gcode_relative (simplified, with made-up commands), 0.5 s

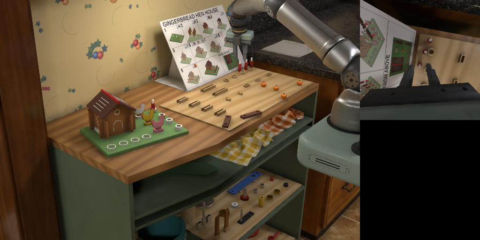R 687 -296 80, 6 -20 -98, -97 -26 0, 30. Base. Camera -483 1436 748, 60 -68 -43, -75 -66 -1

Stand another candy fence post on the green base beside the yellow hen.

G91 G1 X1.0 Y-0.2 Z-35.7
